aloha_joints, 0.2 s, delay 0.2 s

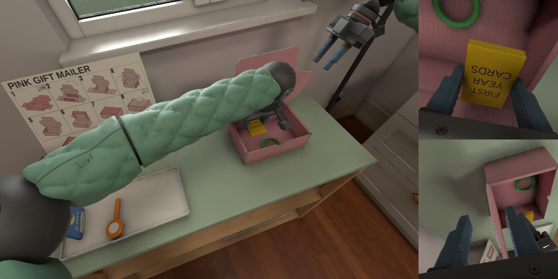R joints 96 43 -80 68 117 -93 -62, 943 -303 226, -6 49 -87, -100 -5 4, 40. L joints 104 20 -101 91 88 -79 75, 857 -53 104, 26 2 -97, -6 100 0, 54. Torso joints 453. Base. Camera 482 161 579, 59 -9 -80, -23 -97 -6
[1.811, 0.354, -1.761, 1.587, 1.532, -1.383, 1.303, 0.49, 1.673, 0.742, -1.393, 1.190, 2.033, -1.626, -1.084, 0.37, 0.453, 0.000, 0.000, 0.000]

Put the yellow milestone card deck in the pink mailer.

[1.787, 0.350, -1.769, 1.579, 1.510, -1.368, 1.304, 0.40, 1.672, 0.741, -1.393, 1.187, 2.034, -1.627, -1.086, 0.37, 0.453, 0.000, 0.000, 0.000]
